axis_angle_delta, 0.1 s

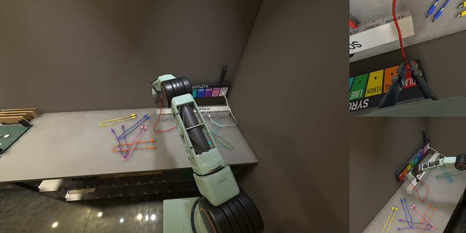R 831 187 184, 63 -1 -78, 1 100 0, 14. Base. Head -4 44. Camera 2 129 756, 72 -5 -69, -7 -100 0

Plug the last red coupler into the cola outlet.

position: 1.1 -0.3 0.0; rotation: 0.23 -0.90 0.37 0.2; gripper: 0.0
base: 0.0 0.0 0.0
head: 0.2 0.1
